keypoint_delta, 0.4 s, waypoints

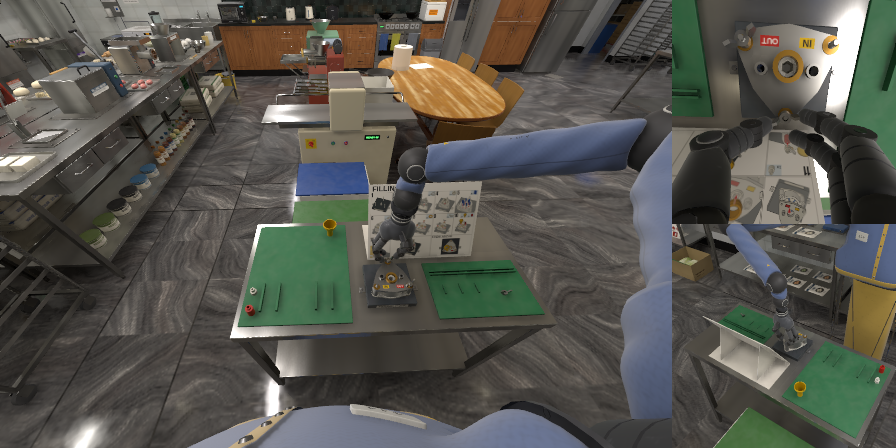R 188 699 500, -3 100 -3, -100 -3 -2, 26, tips 0 -26 176, 15 28 179, -15 17 176. Base. Camera 808, 0 73 68, 100 0 0

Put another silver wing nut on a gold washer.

R500502500507501500493500499t500496500i500504500m500504500 B500500500
